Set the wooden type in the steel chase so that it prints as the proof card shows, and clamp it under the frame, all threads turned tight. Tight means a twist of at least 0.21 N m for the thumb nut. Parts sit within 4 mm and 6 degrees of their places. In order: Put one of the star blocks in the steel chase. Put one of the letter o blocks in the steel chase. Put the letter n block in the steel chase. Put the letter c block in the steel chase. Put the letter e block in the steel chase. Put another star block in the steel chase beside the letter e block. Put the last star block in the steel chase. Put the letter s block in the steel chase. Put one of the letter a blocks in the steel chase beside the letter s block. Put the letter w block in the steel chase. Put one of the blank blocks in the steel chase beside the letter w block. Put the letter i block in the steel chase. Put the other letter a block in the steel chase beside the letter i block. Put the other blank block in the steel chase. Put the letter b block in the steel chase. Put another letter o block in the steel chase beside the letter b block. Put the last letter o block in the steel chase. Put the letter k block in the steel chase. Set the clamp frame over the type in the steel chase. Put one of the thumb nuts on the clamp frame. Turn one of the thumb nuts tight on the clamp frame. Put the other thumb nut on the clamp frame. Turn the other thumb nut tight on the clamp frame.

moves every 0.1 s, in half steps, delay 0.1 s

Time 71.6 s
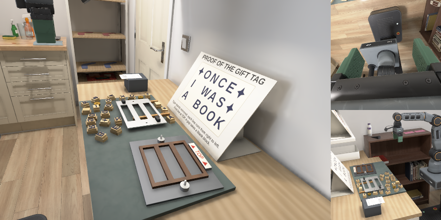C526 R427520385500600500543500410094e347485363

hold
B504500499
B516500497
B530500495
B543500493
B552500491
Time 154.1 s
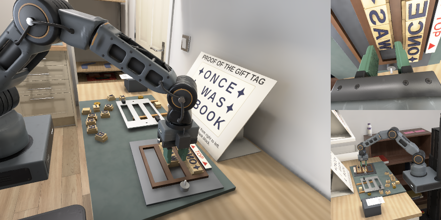C526 R515589362500600500596500529034e437508371

R490488587500536500500
R487488618500552500500
R483490635500558500500
R482490637501560502500
R482492637501560502500
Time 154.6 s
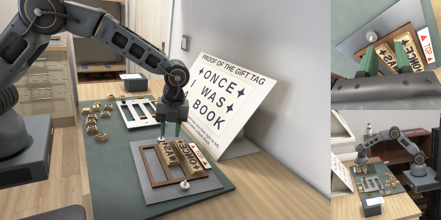C526 R511586394500600500598500482034e433504385

R483492639500560500500
R484494641500560500500
R483496639501560502500
R483498639501560502500
R483500639502560499500
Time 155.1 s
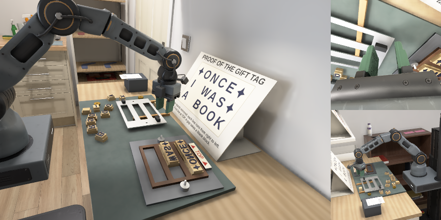C526 R506584432500600499574500432034e433508401

R484502636502560499500
R486502628500558500500
R488504599500544500500
R491506565502528499500
R496514530503514501500
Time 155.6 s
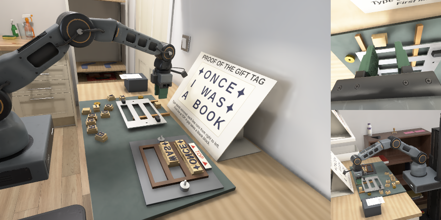C526 R503585461500600499537499407034e434518415

R501522509
R502516499
hold
hold
hold
hold
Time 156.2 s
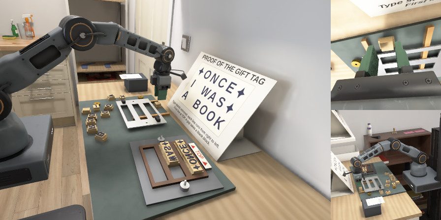C526 R503588462499600500536500407034e435519416

R500500500
R500506500
R500518500
R500528500499502498500
R500532500
R500528500
R500520500
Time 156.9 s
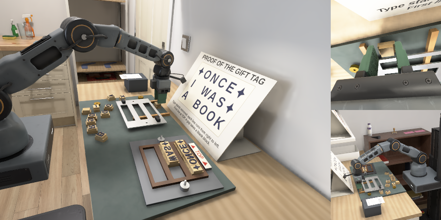C526 R503593462500600500535500406034e436521416

R500512500500500500484
hold
hold
hold
hold
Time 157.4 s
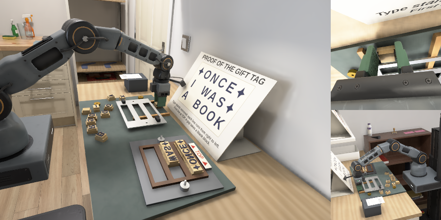C526 R503596462500600500535500406029e436522417

hold
R502484499
R502456499
R503442489500504500500
R503452468500512500500
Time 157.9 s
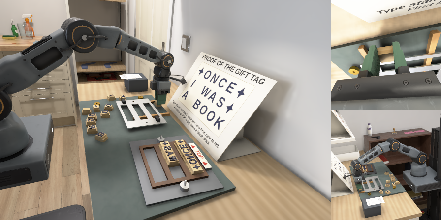C526 R503590462500600500534500406027e435519415

R508470438501526502500
R513486402501542502500
R517496382500552500500
R516498373500554500500
R516498373500556500500
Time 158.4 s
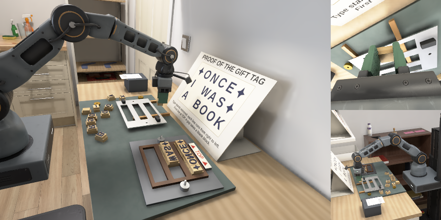C526 R506585439500600501501501400027e433509402

R518498372500556500500
R517496370498556501500
R515494371497556499500
R516494373497554499500
R516496373500554500500
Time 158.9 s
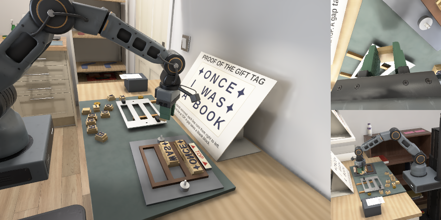C526 R510584404500600500450501413027e433504387

R516498373500556500500
R516498373500556500500
R517498374498554501500
R517500374498554501500
R514500393499546498500
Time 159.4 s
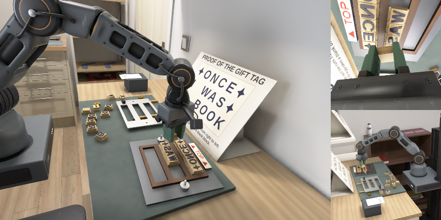C526 R515583369500600501414500450027e436506373

R509502423499532498500
R507508457497518499500
R504520484498508501500
R501520497
hold
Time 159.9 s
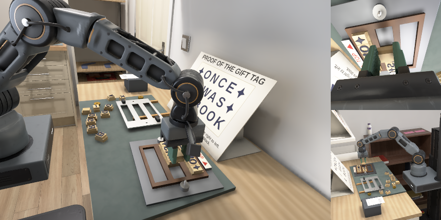C526 R517586355500600500405500470027e438509369

hold
R501500502
hold
R501504502
R499512503
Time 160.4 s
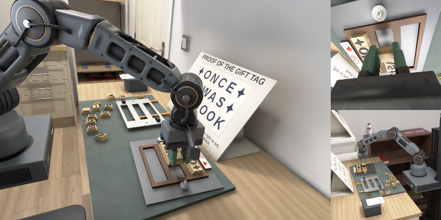C526 R516587355500600500405500470027e438509369

R499520503
R499522503
R499520503
R499518503
R500518500
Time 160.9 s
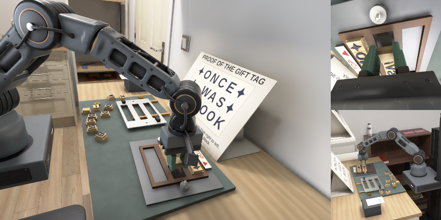C526 R516592356500600500405500470027e439511369

R500518500
R500512500503500501510
R500504500502500499507
hold
hold
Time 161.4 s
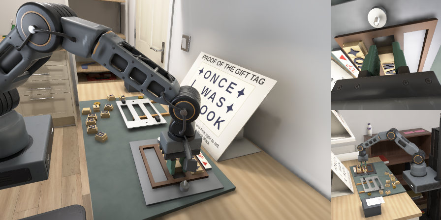C526 R516595356501600501405501470034e440512369

hold
hold
R500488500
R500466500
R492460509500494500500
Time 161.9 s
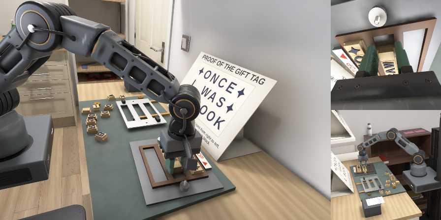C526 R516592355501600501405501470034e439510369

R476474526500486500500
R454486552498472501500
R430488580498456501500
R414488598500446500500
R406488605501444502500
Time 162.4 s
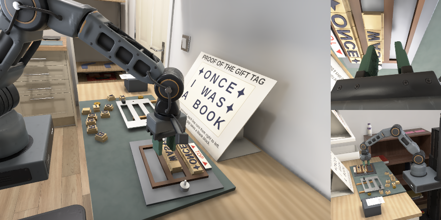C526 R502587372501600500419501442034e427499376

R404490606501444502500
R404492606501442502500
R404492606501442502500
R404494606501442502500
R404496606501444502500
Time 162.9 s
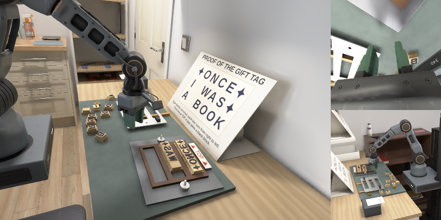C526 R479585398501600500455500411034e411490383

R404496606501444502500
R406498605501442502500
R404500606501442502500
R404500606501442502500
R408502604501444502500
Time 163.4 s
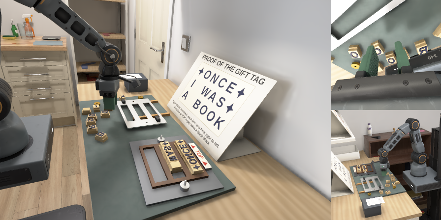C526 R453584426500600500508499400034e396486388

R420504590503452501500
R441504566501466502500
R466510538501480502500
R488520516
R498520504
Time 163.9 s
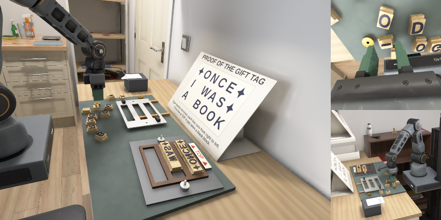C526 R437586444500600500540500408034e393486392

R501510502
hold
hold
hold
hold
R501514497500498500500
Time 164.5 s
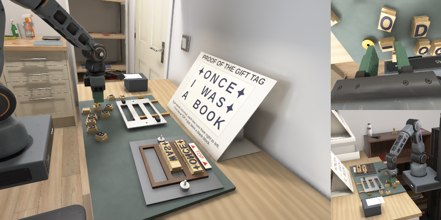C526 R437588444500600500540500408034e394487393

R501526495
R501532497
R500530500
R499524498
R500516500500500500484
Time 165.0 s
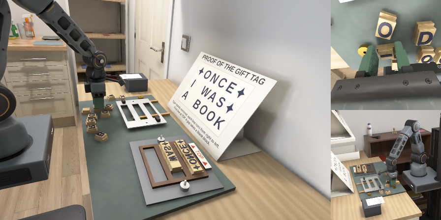C526 R437595443500600500540500409034e397488396

R500508500
hold
hold
hold
hold
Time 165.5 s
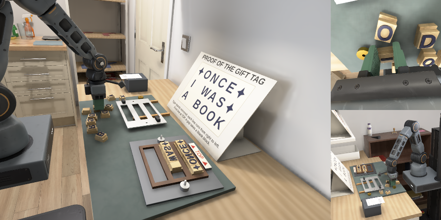C526 R437597443500600500540500409027e398488398

R500494500
R500470500
R502446496500502500500
R513446483500508500500
R531460466500518500500
R555478440500532500500
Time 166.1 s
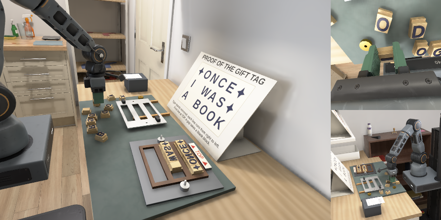C526 R439587441500600500536500407027e393486391

R574492416500542500500
R585500403500548500500
R587502399497552499500
R587500399497552499500
R587498399497550499500
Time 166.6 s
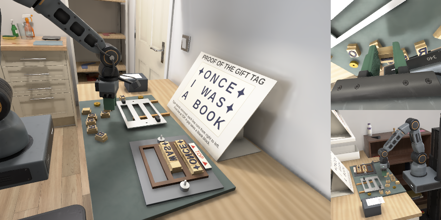C526 R457585420500600501500501400027e397486387

R587498399499552498500
R588496401499552498500
R588496401497550499500
R587496399497550499500
R587498399499552498500
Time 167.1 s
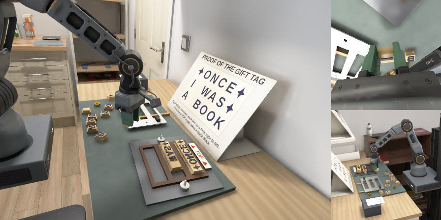C526 R483584390500600501450500413027e413491381

R589498398499552498500
R590500400499552498500
R588500401500550500500
R586502402498550501500
R582504406497548499500
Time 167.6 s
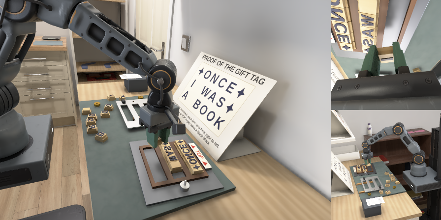C526 R506583363500600501416500446027e431503371

R563504429499538498500
R542506453499524498500
R521514476499512498500
R508522493
R501516502
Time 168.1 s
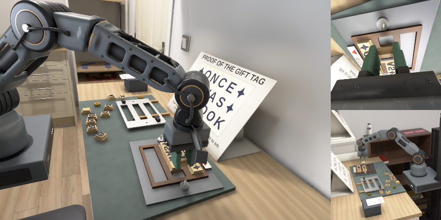C526 R518584349500600500405500469027e439511366

hold
hold
R500500500
R500502500
R499510498
R499518498
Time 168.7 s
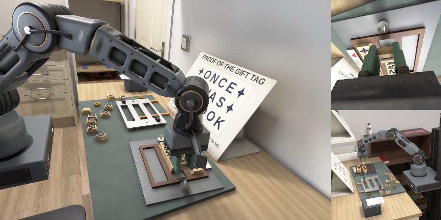C526 R519587349501600500405501469027e440512366

R500520500
R499522503
R499522503
R499520503
R498516501
